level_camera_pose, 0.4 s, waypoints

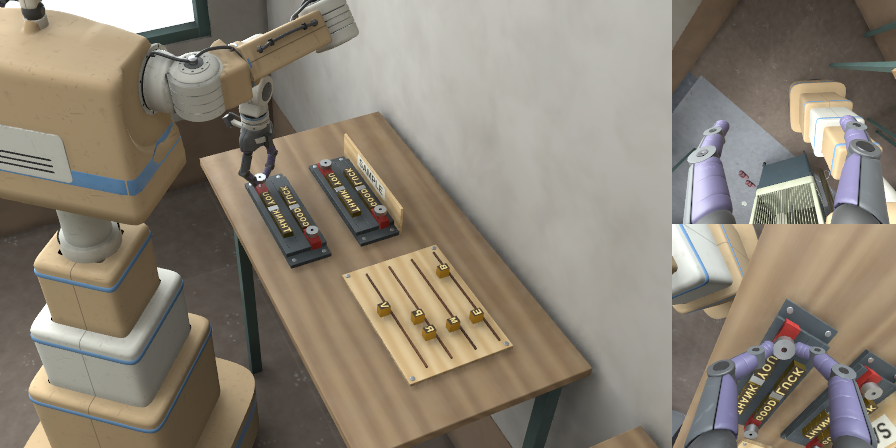R -171 1189 1444, 0 100 0, 60 0 80, 20, tips 0 -18 146, 0 18 146. L -698 963 1661, 0 100 0, 96 0 -28, 126, tips 0 75 146, 0 -74 147. Base. Camera 1239, 0 68 73, 100 0 0
R457797611500600500560500580020t500500500i500500500 L325741665500600500596500472126t500500500i500500500 B500500500

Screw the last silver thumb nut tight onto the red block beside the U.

R457798611500600500561500580005t500510496i500485494
